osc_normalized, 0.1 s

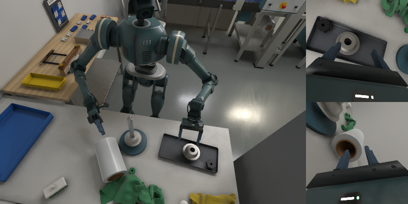R 530 -78 117, 70 70 -14, 16 5 99, 46. L 440 402 107, 59 5 -81, 11 -99 2, 92. Base. Camera 855 284 938, -59 -14 -80, -27 96 3

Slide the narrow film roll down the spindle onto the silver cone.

[-0.005, -0.001, -0.013, 0.015, -0.065, -0.027, 0.17, 0.000, 0.000, 0.000, 0.000, 0.000, 0.000, -0.67, 0.000, 0.000, 0.000]
